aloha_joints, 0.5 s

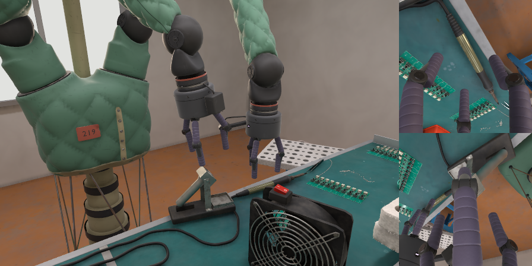R joints -26 50 20 76 -18 37 56, 545 129 154, 5 16 -99, -27 -95 -17, 77. L joints 15 40 22 83 -36 35 98, 551 289 72, 0 0 -100, -99 12 0, 67. Torso joints 266. Camera 1034 -187 401, -80 49 -33, 53 85 -3
[0.259, 0.704, 0.383, 1.441, -0.621, 0.607, 1.704, 0.66, -0.452, 0.872, 0.355, 1.329, -0.315, 0.644, 0.981, 0.75, 0.266]

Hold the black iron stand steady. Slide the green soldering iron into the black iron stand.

[0.274, 0.735, 0.396, 1.421, -0.642, 0.583, 1.723, 0.66, -0.452, 0.914, 0.362, 1.300, -0.326, 0.625, 1.002, 0.75, 0.266]
